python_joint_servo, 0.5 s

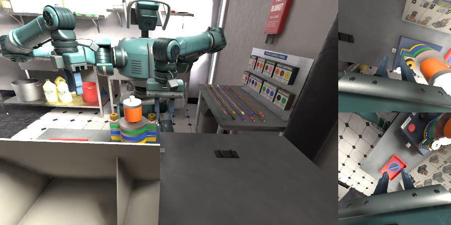R joints 111 68 -85 115 -72 108 -79, 371 -302 1060, 0 0 -100, 78 63 0, 34. L joints 112 3 -107 68 -64 85 43, 505 -25 997, 0 0 -100, -30 -96 0, 33. Torso joints 340. Base. Camera 968 -168 1253, -84 29 -45, 31 95 5
right.servo_j([1.942, 1.182, -1.484, 2.006, -1.252, 1.893, -1.371])
right.gripper.move(0.034)
left.servo_j([1.953, 0.048, -1.874, 1.180, -1.108, 1.476, 0.749])
left.gripper.move(0.033)
torso.move(0.340)
base.move(0.000, 0.000, 0.000)

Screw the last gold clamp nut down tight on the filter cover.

right.servo_j([1.944, 1.184, -1.483, 2.011, -1.250, 1.894, -1.368])
left.servo_j([1.932, -0.055, -1.863, 1.043, -1.106, 1.492, 0.730])
left.gripper.move(0.034)
base.move(0.000, 0.000, -0.001)
